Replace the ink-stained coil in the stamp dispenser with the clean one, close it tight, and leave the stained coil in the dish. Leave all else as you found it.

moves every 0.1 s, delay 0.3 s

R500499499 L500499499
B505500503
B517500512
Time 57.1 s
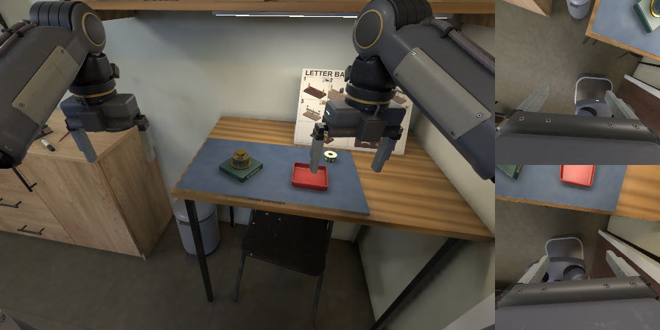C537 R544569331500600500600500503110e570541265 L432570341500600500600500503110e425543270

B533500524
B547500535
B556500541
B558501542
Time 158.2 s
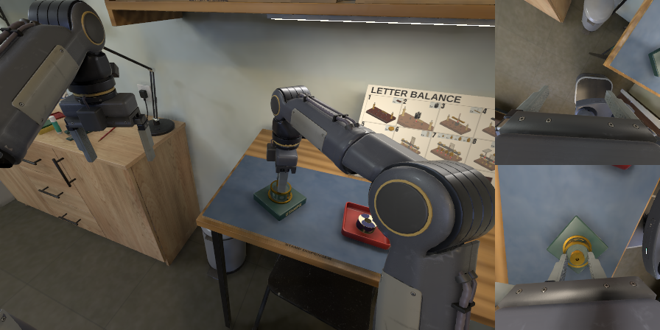C537 R521603365500600500506500400038e549544292 L433566344500600500600500502110e426540273

R500500499500440500500
R500499499500440500500
R500499499500441500500
R501499499500441500500
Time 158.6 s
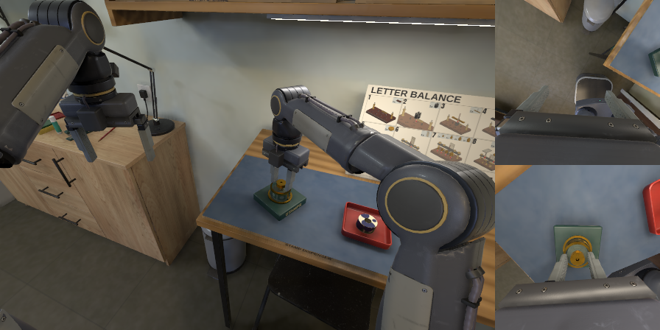C537 R521603365500600500584500446038e553546294 L433566344500600500600500502110e426540273

R501500499500440500500
R500500500500441500500
R500500500500440500500
R500499499500441500500
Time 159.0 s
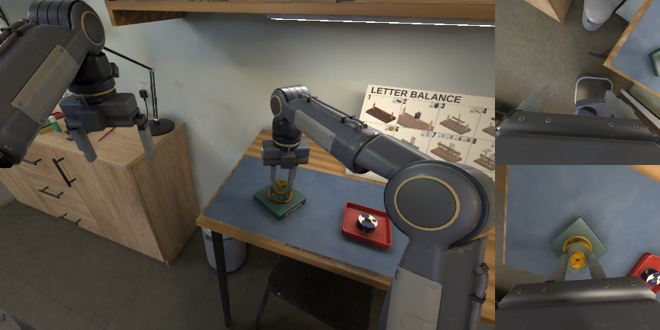C537 R522603365500600500599500515038e556547295 L433566344500600500600500502110e426540273

R501499498500440500500e511505506
R501499499500440500500
R500499499500440500500
R500499499500442500500
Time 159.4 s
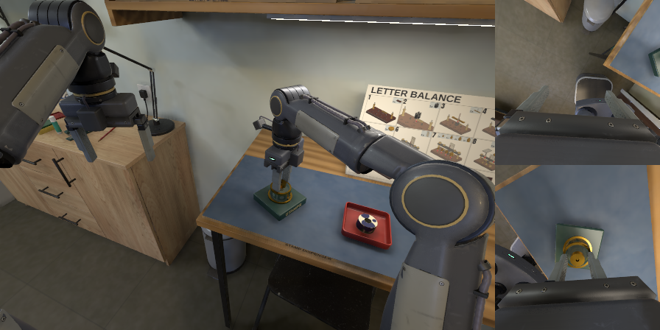C537 R521603365500600500555500584038e559548297 L433566344500600500600500502110e426540273

R500500499500441500500
R501500499500441500500
R500500499500441500500
R500499499500440500500
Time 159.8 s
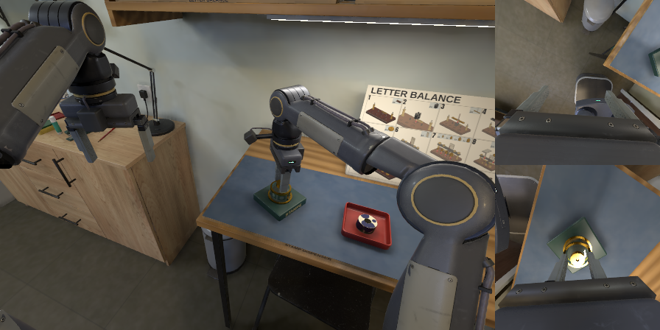C537 R522603365501600500474500597038e562551299 L433566344500600500600500502110e426540273

R500499499500442501500
R500499499500451501500
R500500499500462500500
R500500499500478500500
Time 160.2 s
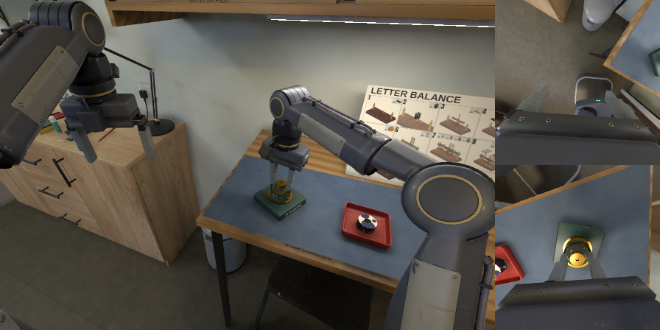C537 R521603366500600500411500546038e565553301 L433566344500600500600500502110e426540273

hold
hold
R500499499501500500481
hold
